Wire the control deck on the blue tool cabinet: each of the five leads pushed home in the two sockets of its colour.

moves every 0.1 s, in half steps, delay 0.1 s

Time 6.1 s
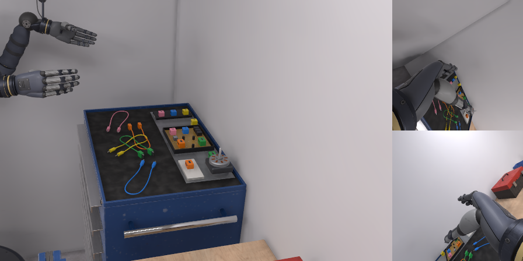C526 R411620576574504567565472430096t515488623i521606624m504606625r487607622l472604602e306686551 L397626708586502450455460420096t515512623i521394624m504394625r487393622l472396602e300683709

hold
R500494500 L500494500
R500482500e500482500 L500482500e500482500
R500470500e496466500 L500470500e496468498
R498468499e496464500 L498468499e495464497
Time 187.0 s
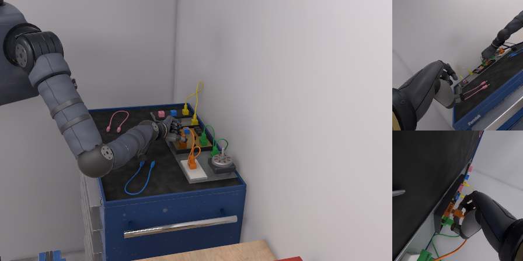C526 R502695630587538532463506593007t518531607i518561608m506545563r490543556l478542551e443659519 L392677670574567497433574503008t517470606i518436608m506457574r490460566l479461560e265660650

hold
hold
hold
hold
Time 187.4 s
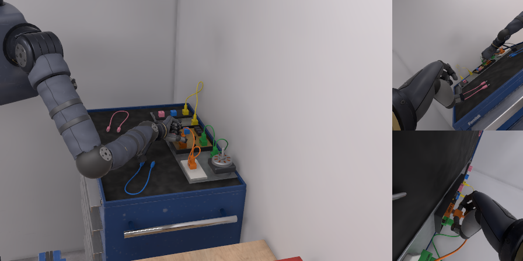C526 R502695630587538532464505593007t518532607i518561608m506545563r490543556l478542551e442659520 L392677670574567497433574503008t517470606i518436608m506457574r490460566l479461560e265660650

R501516498t504527482i507473480
R501518498
R501518498
R501516498497500501500
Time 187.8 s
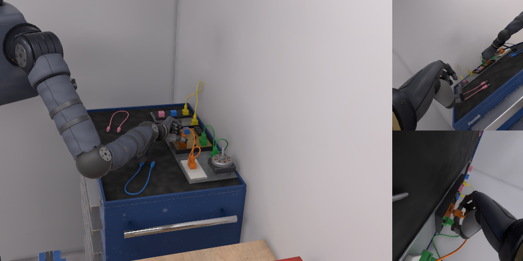C526 R502696630587537532464505593007t518532607i518561608m506545563r490543556l478542551e442660520 L392677670574567497433574503008t517470606i518436608m506457574r490460566l479461560e265660650

hold
hold
hold
R499520497t505529480i507472478
R499524497497500501500
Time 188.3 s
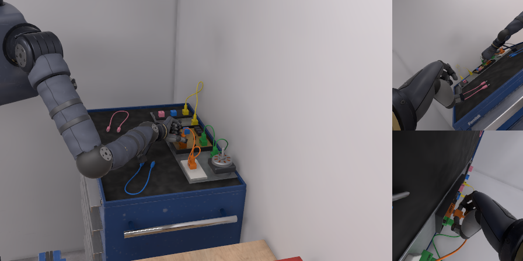C526 R502696630587537532464506593007t518532607i518561608m506545563r490543556l478542551e442659520 L392677670574567497433574503008t517470606i518436608m506457574r490460566l479461560e265660650

hold
Rt504529479
R499522497496502503500
hold
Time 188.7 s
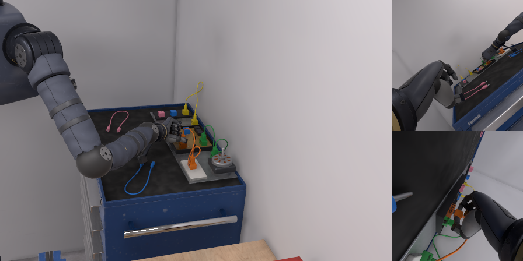C526 R502696630587537532463506593007t517532607i518562608m506545563r490543556l478542551e442659520 L391677670574567497433574504008t517470606i518436608m506457574r490460566l479461560e265660650

R499520497
hold
hold
R499522497499500502500
R500526496501500503500
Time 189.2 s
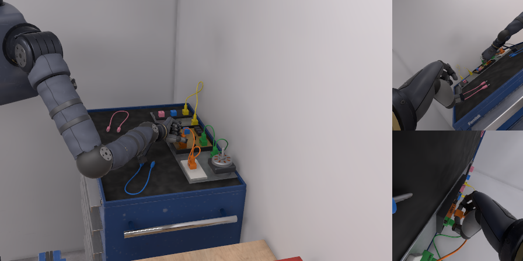C526 R502696630587538532464507593006t516532607i518562608m506545563r490543556l478542551e442659520 L391677670574567497433574503008t517470606i518436608m506457574r490460566l479461560e265660650

hold
hold
R497524496
hold
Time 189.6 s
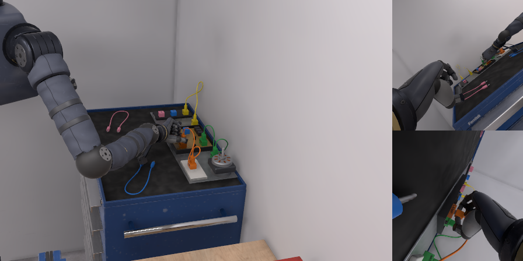C526 R502697630587537532463505593006t514533606i518562609m506545563r490543556l478542551e442660520 L391677670574567497433574503008t517470606i518436608m506457574r490460566l479461560e265660650

hold
R499516497t504516492i504483491
R499510497t501500500i500499500
R500506500t500498500i500501500
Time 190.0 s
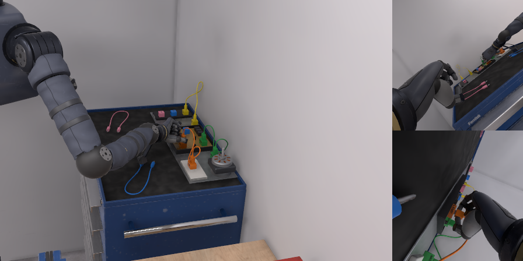C526 R502697630587538532463505593006t514533607i518562609m506545563r490543556l478542551e442660520 L391677670574567497433574503008t517470606i518436608m506457574r490460566l479461560e265660650

R500502500499502502500t500497500i500503500
R502488501504504505500t500496501i500503500
R502476501508506511500t501495500i500505499m500499503r500499502l500499501
R501472503509508514500t502497500i500503499m500499506r500498506l501497503
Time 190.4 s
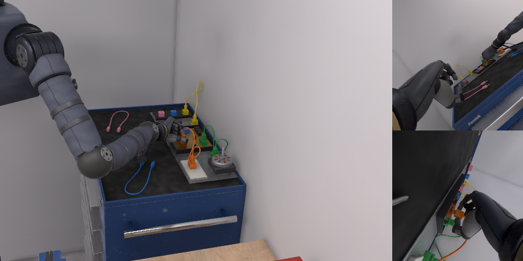C526 R502696630586541531465503594012t514529607i517566609m506545563r490543556l478542551e442659520 L392677670574567497433574503008t517470606i518436608m506457574r490460566l479461560e265660650

R501472503509508514500m500500506r500499504l500499504
R500482500t502500500m500500506r500497504l500499503
R500494500m500499505r500498504l500501504
R500500500502500501500i500499500m500499504r500499505
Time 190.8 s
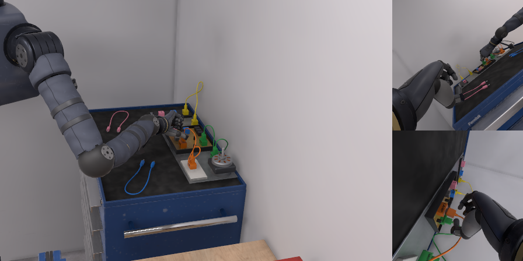C526 R502691630584546529469496595015t516526607i517568608m506544571r490540562l478540555e443658519 L392677670574567497433574503008t517470606i518436608m506457574r490460566l479461560e265660650

hold
R500502500500500500500l500500501
Rt501504500i500496500l501498502
R502500501t501505500i501495500
R504500500i500495500
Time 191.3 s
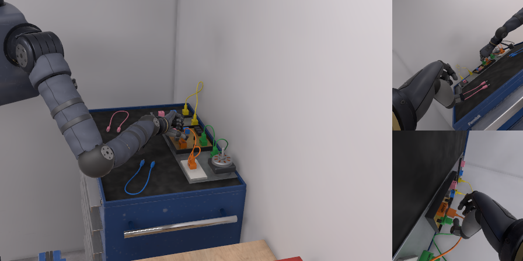C526 R502691630584546529469495595013t517527607i517566608m506544574r490540566l478540558e443658519 L392677670574567497433574503008t517470606i518436608m506457574r490460566l479461560e265660650

Ri500495500
Ri501495500
Rt500502500i501495500
Rt500503500i501494500
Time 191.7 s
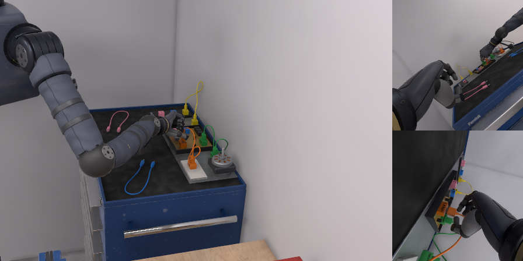C526 R503691630584546529469495595006t518531607i518560608m506544574r490540566l479539560e444658519 L392677670574567497433574503008t517470606i518436608m506457574r490460566l479461560e265660650

Rt500504499i501494499
Rt500500499i500499499
Rt500505497i500495497m500500499r500500499l500501499
Rt501510494i502490494m500500497r500500497l500500498
